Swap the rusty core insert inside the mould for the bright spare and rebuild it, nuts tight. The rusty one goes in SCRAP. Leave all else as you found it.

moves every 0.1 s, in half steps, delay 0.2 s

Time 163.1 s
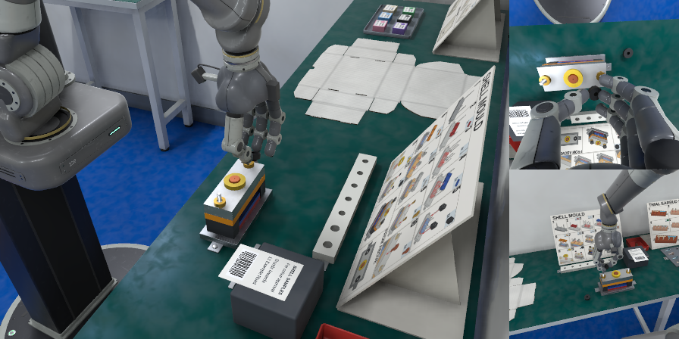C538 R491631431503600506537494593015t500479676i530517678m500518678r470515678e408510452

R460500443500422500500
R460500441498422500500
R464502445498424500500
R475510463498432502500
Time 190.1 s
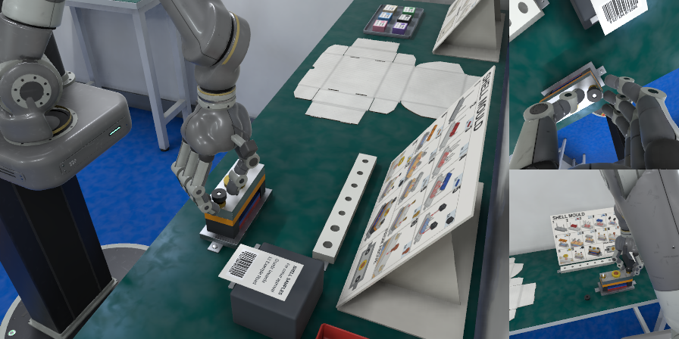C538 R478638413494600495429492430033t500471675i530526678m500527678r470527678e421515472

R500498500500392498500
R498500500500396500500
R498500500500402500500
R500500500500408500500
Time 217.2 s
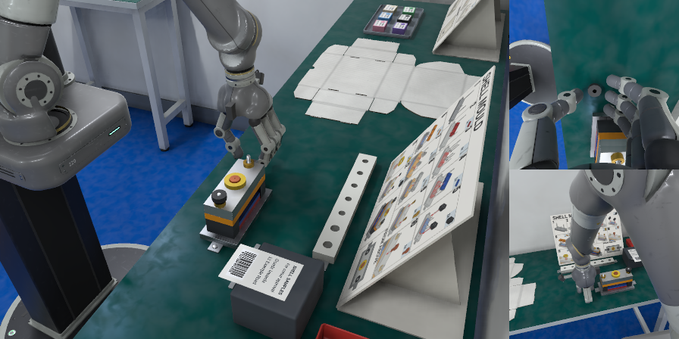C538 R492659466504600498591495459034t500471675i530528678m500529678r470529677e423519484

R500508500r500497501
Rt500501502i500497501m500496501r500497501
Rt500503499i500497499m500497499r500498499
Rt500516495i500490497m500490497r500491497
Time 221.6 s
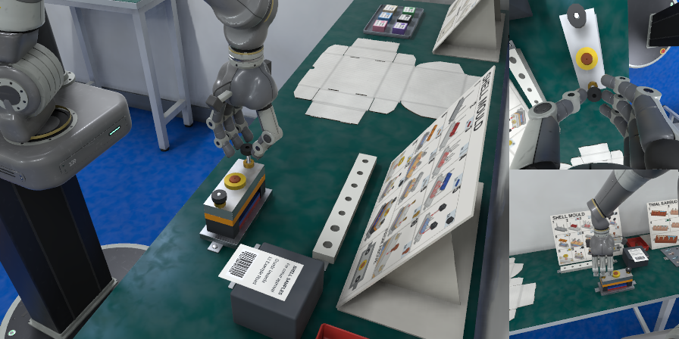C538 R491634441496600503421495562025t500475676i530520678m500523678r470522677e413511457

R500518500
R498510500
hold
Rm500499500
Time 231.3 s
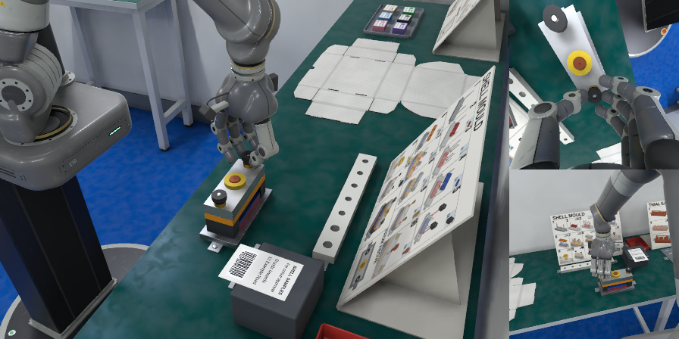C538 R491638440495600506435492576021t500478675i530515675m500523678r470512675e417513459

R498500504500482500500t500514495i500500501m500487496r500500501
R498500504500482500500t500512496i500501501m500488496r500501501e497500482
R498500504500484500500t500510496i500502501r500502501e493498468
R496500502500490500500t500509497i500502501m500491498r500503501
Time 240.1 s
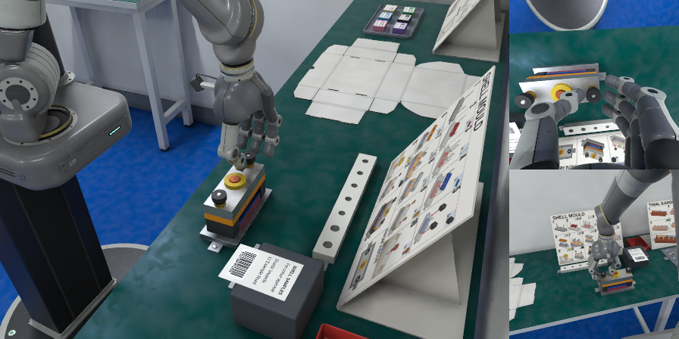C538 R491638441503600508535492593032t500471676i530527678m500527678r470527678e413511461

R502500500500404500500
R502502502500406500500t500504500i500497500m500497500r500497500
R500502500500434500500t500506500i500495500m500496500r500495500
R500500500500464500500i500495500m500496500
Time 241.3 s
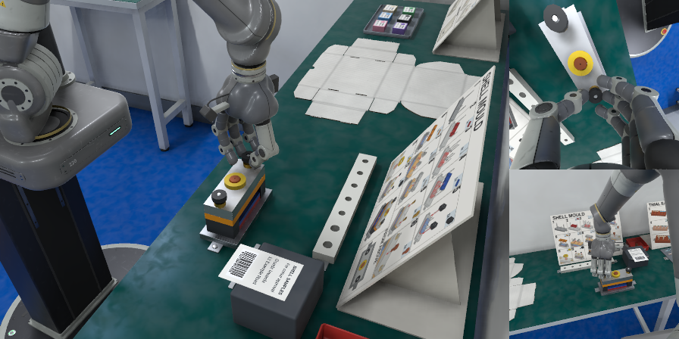C538 R492639440495600506435492576021t500480674i530511674m500524678r470511674e417513459

R496498506500484500500t500515494i500503501m500486496r500502501
R496500506500484500500t500512495i500504501m500489497r500503501
R496500506500484500500t500510497i500504502m500491498r500504502e495498478
R496500504500486500500t500509498i500504502m500490498r500504502e493498466
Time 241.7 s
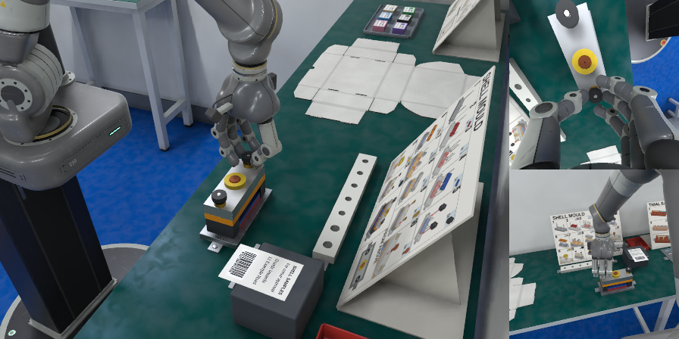C538 R492639440494600505426492567022t500479675i530512675m500524678r470512675e418513459

R496498504502492500500t500509497m500491498r500503501
Rt500509497m500493498r500502500
Rt500507497i500502500m500494498r500503500
Rt500506498i500503500r500503501
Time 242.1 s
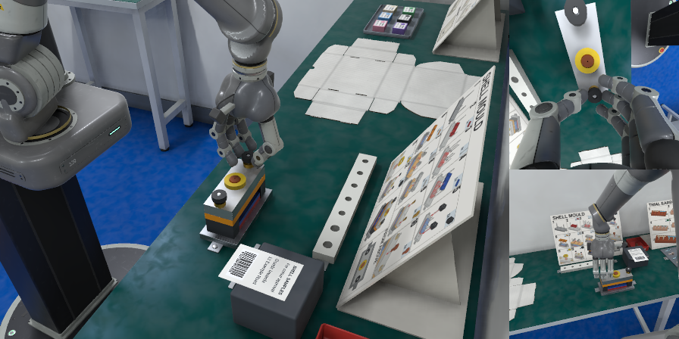C538 R491638440494600505422492562022t500478676i530516677m500523678r470516676e417513454

R498500504500514500500
R498500502500554500500t500509497i500501500m500493498r500500501
R496500502500590500500t500512495i500497499m500491497r500497499
R496500502500602500500t500513496
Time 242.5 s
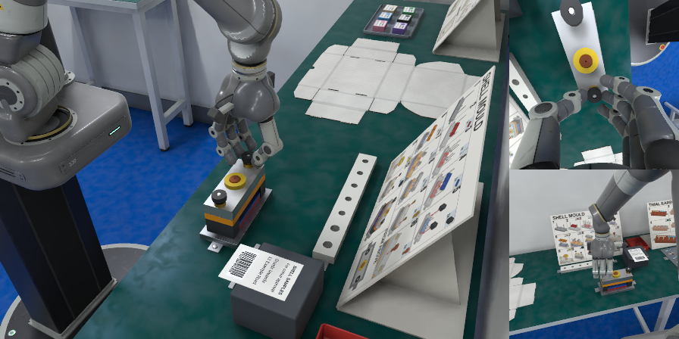C538 R491639441495600506434492575023t500477676i530518677m500523678r470519677e416513455

R496500502500602502500
R498500504500600500500t500512496i500499500
R498500504500598500500t500510496
R498500504502594500500t500509497i500501501r500501501
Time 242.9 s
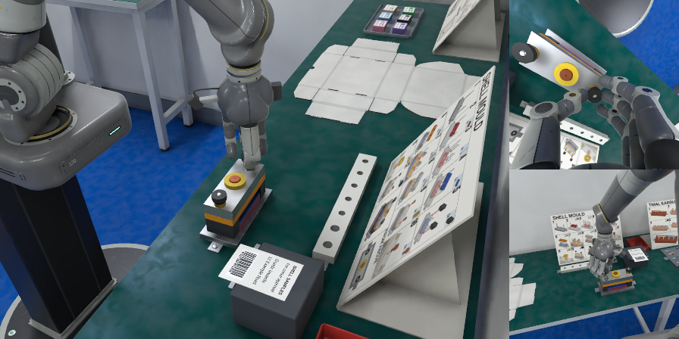C538 R491639440500600507504493600022t500478676i530515676m500523678r470516676e414512456

R498500504502592500500t500508498m500492498
R498500504500590500500
R500500504500590500500t500507498i500501500r500501500
R500500504500588500500t500506498m500494498r500501500
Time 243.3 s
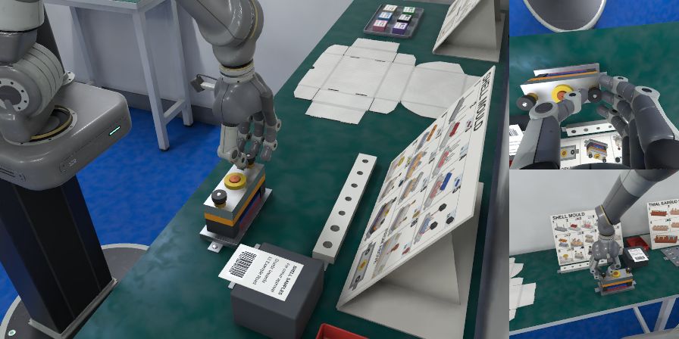C538 R491639440505600506567492574022t500478676i530516677m500523678r470517677e411511457

R500500504500588500500t500504499i500502501m500495499r500502501
R502500504500588500500i500502501
R502500502500586498500
R502502502500586498500t500503499i500502500m500496499r500502500
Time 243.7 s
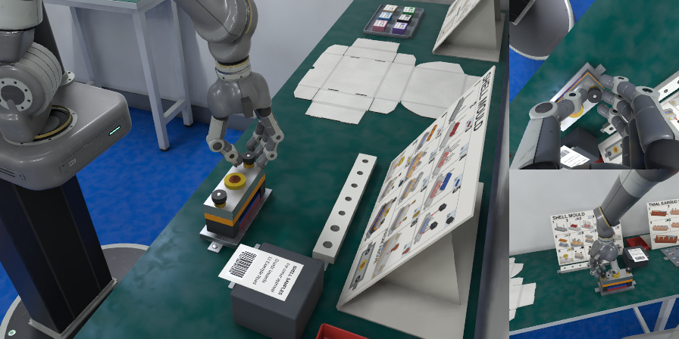C538 R491639441507600501598492517023t500477676i530518677m500523678r470519678e409510459

R502502502500588500500t500503499
R502502502500586500500t500502499m500497499
R502500500500588500500t500504499m500495499e507504518
R502500500500590500500t500507498i500499500r500499500
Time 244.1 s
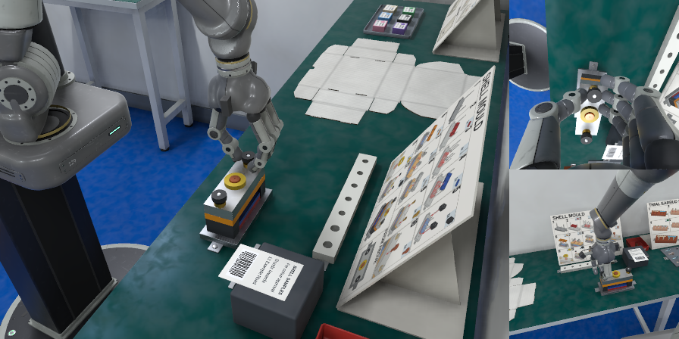C538 R491639441507600496588492454023t500476676i530520677m500523678r470520678e409510461

R502502502498590500500t500510497i500497499m500493498r500497499
R502500500498592500500
R502500498500594500500t500508497
R502502498500596500500t500506498m500493498
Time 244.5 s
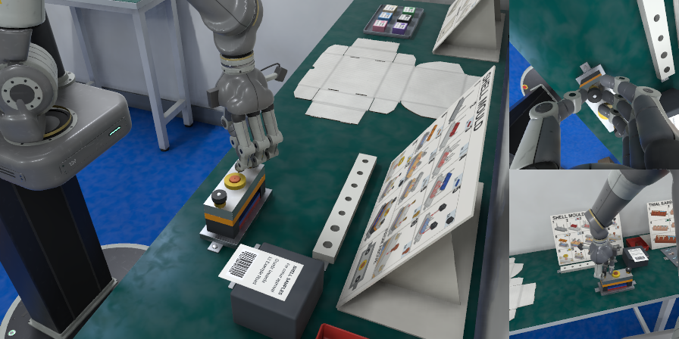C538 R491639441503600492538492408022t500478676i530518677m500523678r470518677e412511465

R502500498500602500500t500505498i500501500m500494498r500501500
R500500498500606500500t500504499i500501501
R500502498500610500500
R500500498498614500500t500506498m500493498e523510527
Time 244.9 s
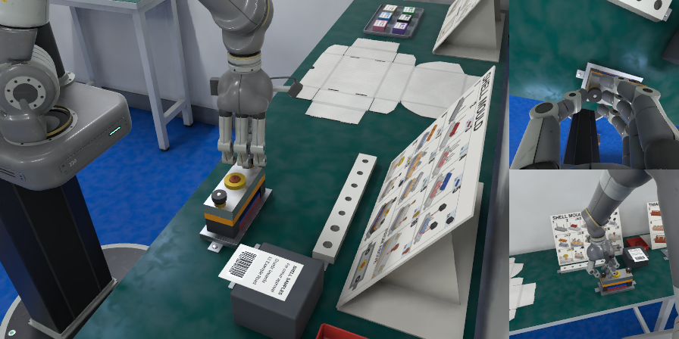C538 R491639441497600493462492408023t500477676i530518677m500523678r470518677e416513468

R500500498498616500500
R498502498500614500500t500506498m500494498
R498500498500614500500
R498500498500614500500
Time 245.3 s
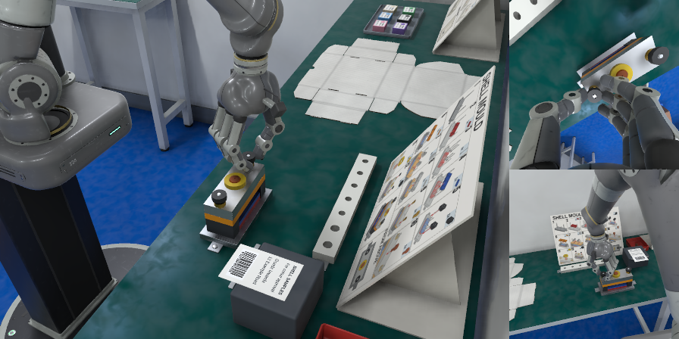C538 R491639441493600498405492471023t500477676i530518677m500523678r470519677e420515473

R498500500500616500500t500507498r500499500
R498502500500606500500
R498500500502582500500e509510526
R496502500502562502500e513516542
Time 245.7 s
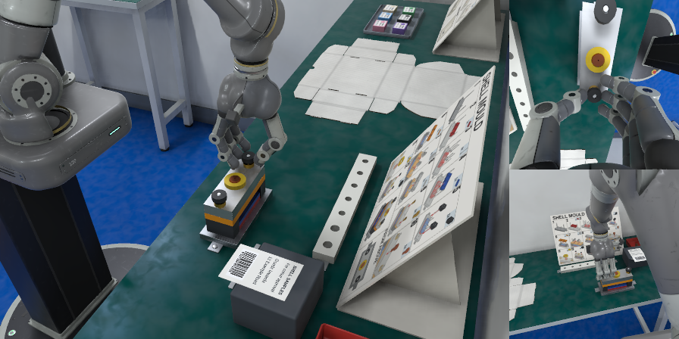C538 R491639441494600504416492553022t500477676i530518677m500523678r470518677e423517478

R496502500500556502500e526534575
R496502502500554502500t500504499m500496499e535554601
R498502502500550500500t500501500m500499500e539566603
R498502502500546500500t500499500i500501500m500501500r500501500e539574595
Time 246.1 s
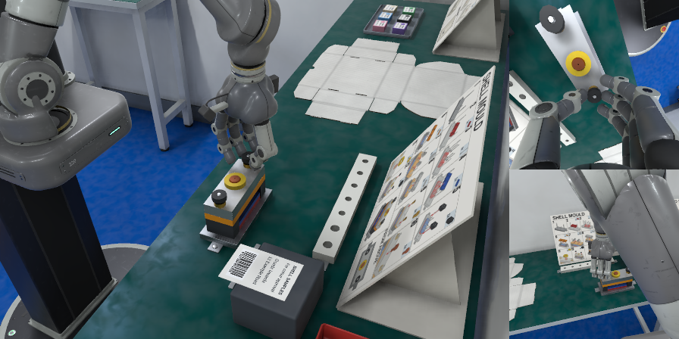C538 R491639441496600507448492585023t500476676i530518677m500523678r470518677e428524493

R498502502500544500500t500498500i500503500m500503500r500503500e543584589
R498502500500544500500t500497500i500504500m500504500r500505500e547596583
R498502500500540500500t500496499i500506500m500504500r500505500e544596567
R498502500500522500500t500496499i500506500m500501500r500505501e527560535
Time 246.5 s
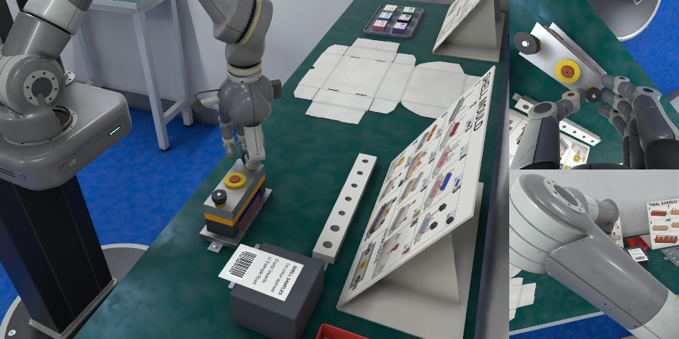C538 R491639441498600508477492597027t500474677i530520677m500525678r470520677e435537508

Rt500498499r500504501
hold
R500500500i500501501
R500500500500488500500
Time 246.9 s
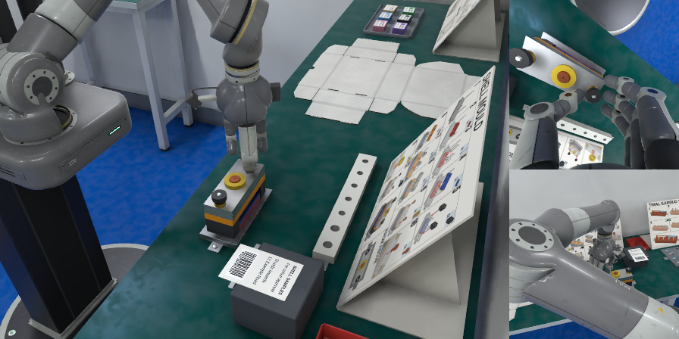C538 R491639441500600508491492599033t500471676i530526677m500527678r470525678e440550518

R500498500500446500500r500501500
R500498500500404502500
R500498500500388502500
R502498500500386500500
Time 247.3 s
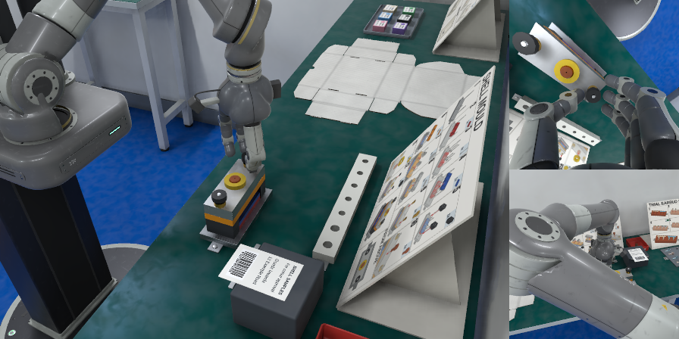C538 R491639441496600507454492588032t500471676i530527678m500527678r470526678e438543513

R500498500500386500500
R500498500500384500500e462444447
R500498502500384500500
R500498502500386498500
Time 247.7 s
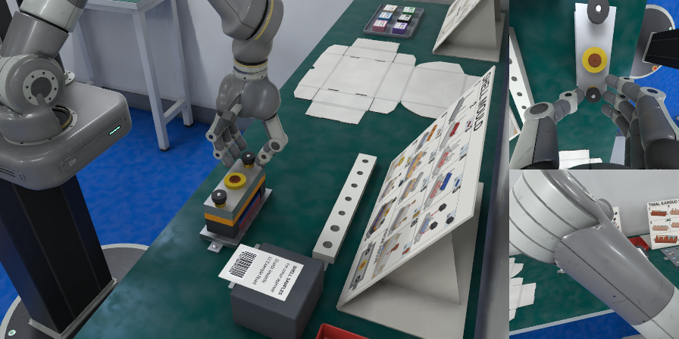C538 R491639441492600502402491520032t500471676i530527678m500527678r470527678e431530502

R500500502500388498500
R500500500500386500500
R498500500500386500500
R498500500500386500500
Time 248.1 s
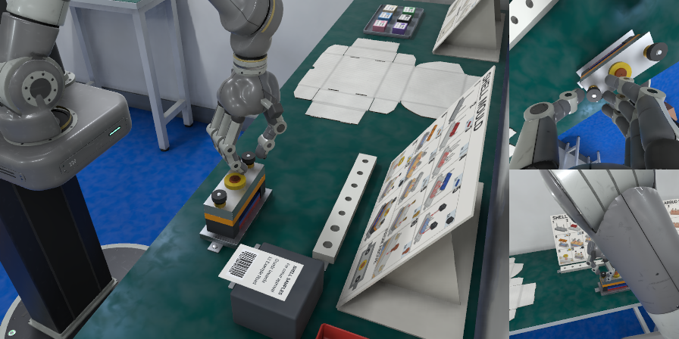C538 R491639441494600495423492436032t500471676i530527678m500527678r470527678e423521490

R498498500500386500500
R498498500500388500500
R498500500500392500500
R498500500500396500500
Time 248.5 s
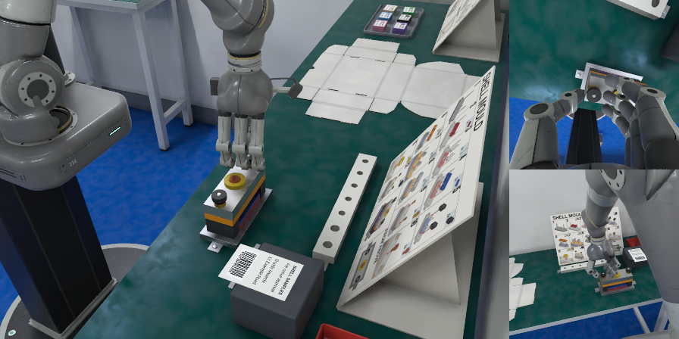C538 R491639441500600492500492400032t500471676i530527678m500527678r470527678e416514478

R500500500500400500500
R500500500500402500500
R498500498500406500500
R498498498502410500500
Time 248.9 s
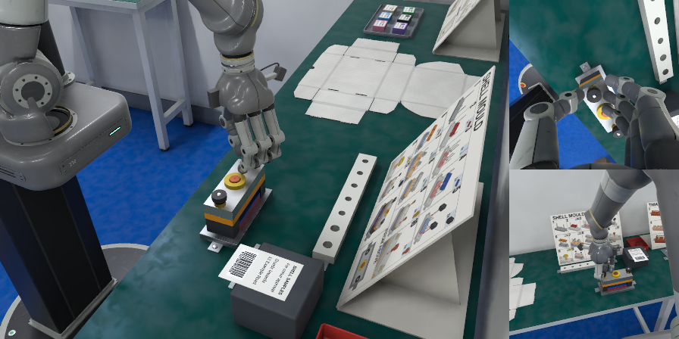C538 R491639441506600494571492430032t500471676i530527678m500527678r470527678e411511470

R500498498502412500500
R500500500500412500500e500498490
R500500500500414500500
R500500500500416500500
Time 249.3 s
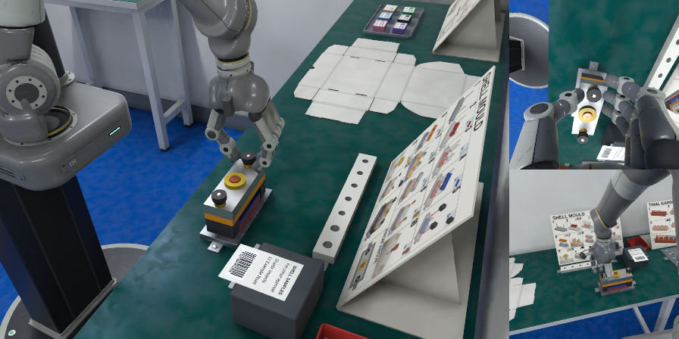C538 R491639441508600499599492491032t500471676i530527678m500526678r470527678e410511465

R500500498500416500500
R500500498500416500500
R500500498500414500500
R502500498500412500500
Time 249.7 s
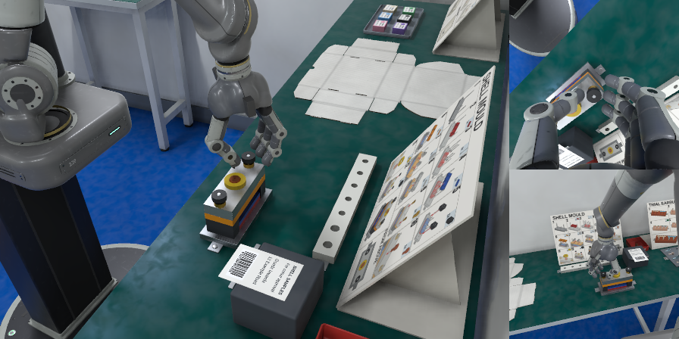C538 R491639441507600504584492553032t500471676i530527678m500526678r470527678e411511463

R502500500500412500500
R500500500500410502500
R500500500500408500500e516506500
R500500500500408500500
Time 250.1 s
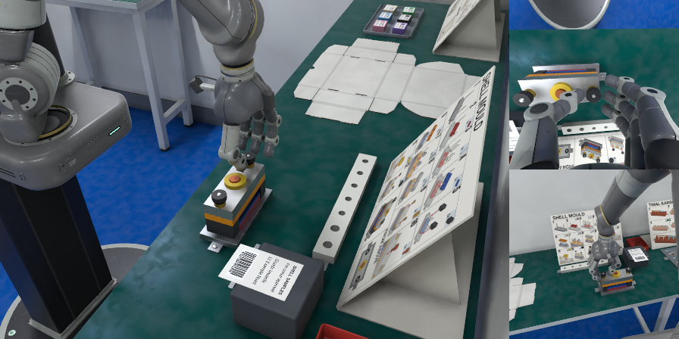C538 R491638441503600507531492595032t500471676i530527678m500526678r470527678e413511461

R502500500500404500500
R502502498500410500500t500504500i500494500m500495500r500496500
R500502500500438500500t500510500
R500500502500468500500t500504500i500494499m500495500r500496500
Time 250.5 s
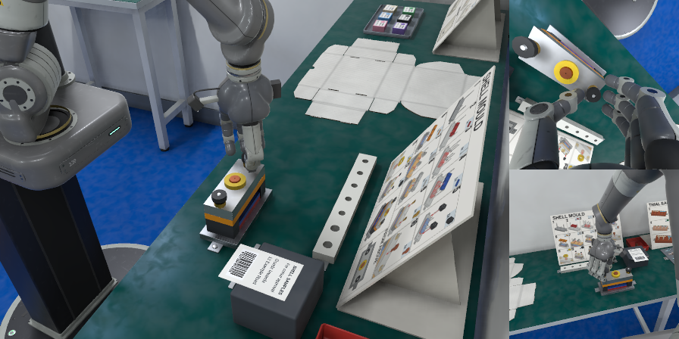C538 R491639441497600507462492592031t500471676i530526678m500526678r470526678e416513460

R500500500500482500500t500499500i500495499m500495500r500496500
R500500502500484500500i500496500m500500499r500496501
R500500500500484500500t500499500r500496501
R500500500500484500500t500510497i500497499m500495499r500497499
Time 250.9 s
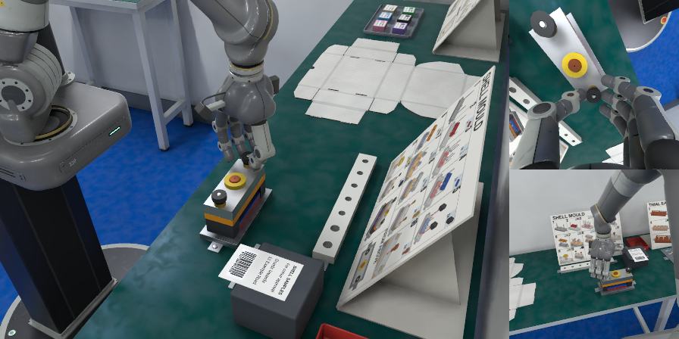C538 R491639441496600507445492583025t500473676i530519678m500522678r470521678e417513459

R500500500500484500500t500525490i500490495m500486496r500490495
R500500500500484500500t500537481i500483492m500478492r500484492
R498500502500484500500t500537480i500484493m500476491r500485493
R496500504500482500500t500535481m500473489r500490496
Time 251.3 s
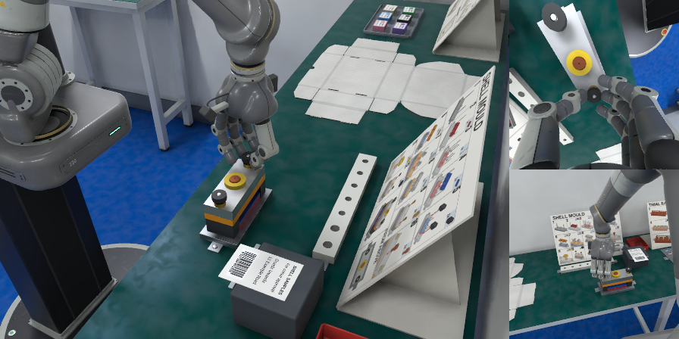C538 R492639440495600506435492575021t500478674i530509674m500523678r470511674e417513459

R494498506500482500500t500531483i500497499r500496499
R494500506500484502500t500528486i500501501m500472490r500500501e498498488
R494500506500484502500t500526488i500503502m500473491r500503502e495498472
R494498506500488500500t500524489i500504502m500475491r500504502
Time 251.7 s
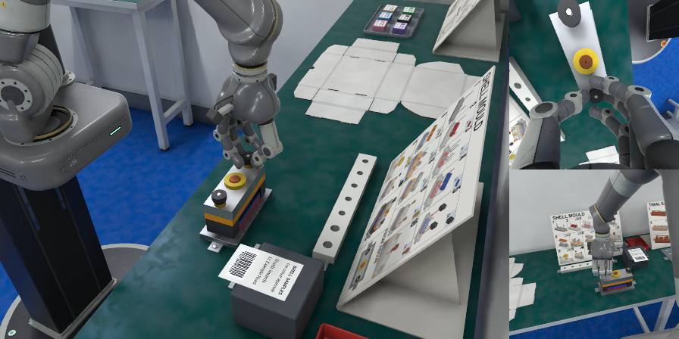C538 R492639440494600505425492566021t500480674i530500670m500525679r470502671e418513457

Rt500522491i500503502m500476492r500504502
Rt500521491i500503502
R494500504t500520491m500478492r500503501
Rt500519492i500503501m500479493r500503501
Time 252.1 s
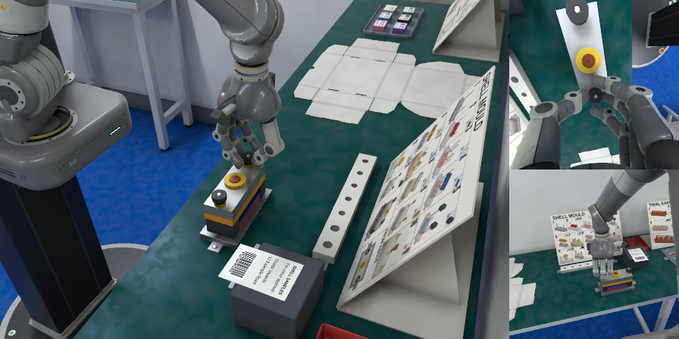C538 R492639440494600505422492562021t500479675i530504673m500524679r470506673e417513455

R494500504500528500500t500518493m500480493
R494500504500572500500t500517493i500502501r500502501
R494500504500598500500
R494500504500602500500
R496500504502602500500
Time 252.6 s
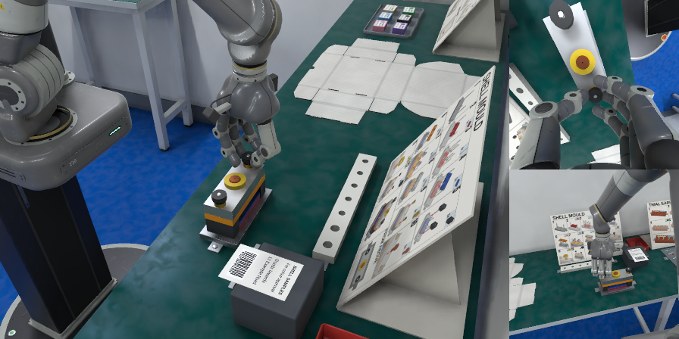C538 R492639440496600506447492585021t500479675i530506674m500524678r470509674e416512456

R496500506502598500500
R496500506500596500500
R498500506500592500500
R500500506500592500500
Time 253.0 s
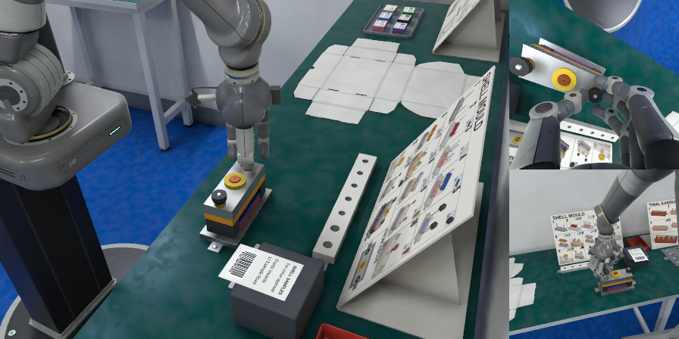C538 R491639440502600508520492598021t500479675i530507674m500524678r470509674e413511457

R500500506500590500500
R500500506500588500500
R502500506500588500500
R502500504500588500500
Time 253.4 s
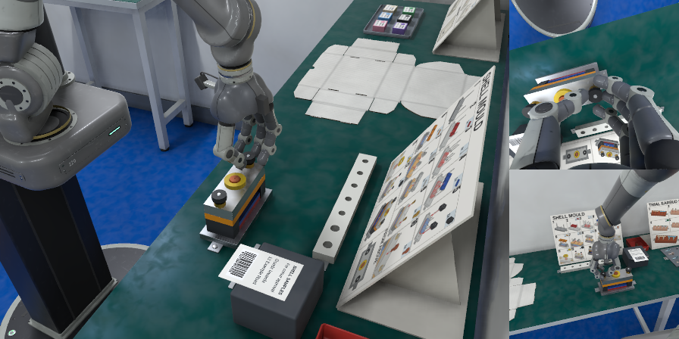C538 R491639440506600505572492569021t500479675i530507674m500524678r470509674e411511458

R504500504500586500500t500516494i500501500
R504500504500586500500
R504500502500586500500
R504500502500588498500
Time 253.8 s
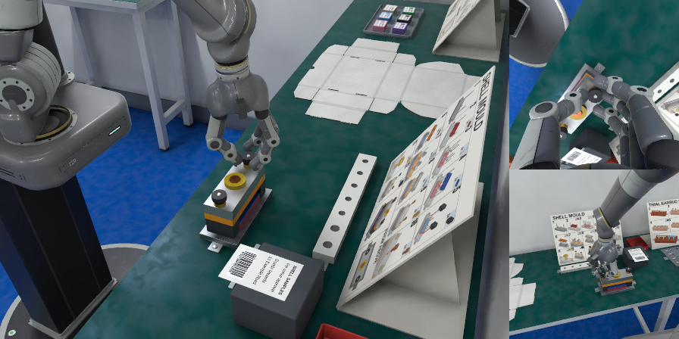C538 R490639441508600500600492502021t500479675i530507674m500524678r470509674e409510460

R504500502498588500500
R504500500500588500500
R504500500500590500500t500518493i500499500m500479493r500499500
R504500498500592500500
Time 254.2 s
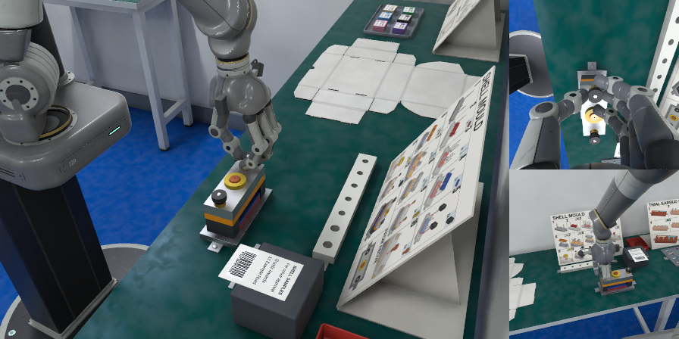C538 R491639441506600495580492441021t500479675i530508674m500524678r470509674e410510462

R504500498498594500500e517506522
R502500498498596500500
R502500496500600500500t500516494r500501500
R502500496500606500500t500515494i500501500m500480493
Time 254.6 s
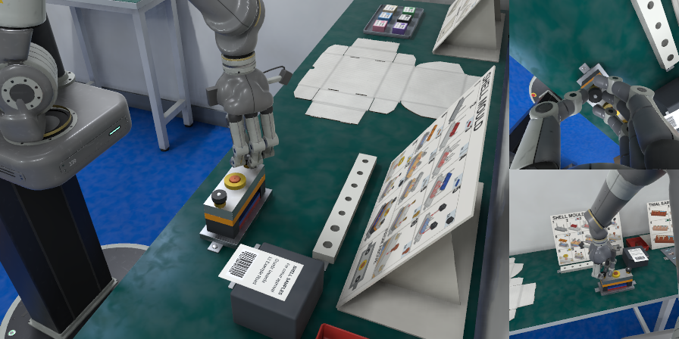C538 R491639442501600492523492403021t500479675i530507674m500524679r470508674e413512466

R500500496500610500500t500514495r500502501
R500500496498614500500i500501501
R500500496498616500500e523512529
R498500496500618500500t500514495
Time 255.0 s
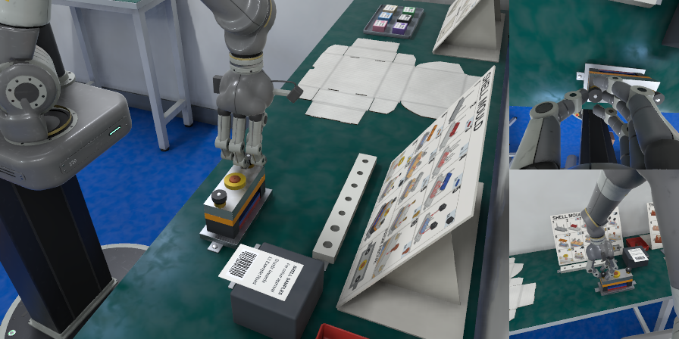C538 R491639441496600494446492416021t500478676i530508674m500523679r470510675e418514470

R496500496500618500500t500513495m500481494
R496502496500618500500t500513496i500501500m500482494r500501500
R496502498500618500500t500513495
R496500498500616502500t500512496m500483494
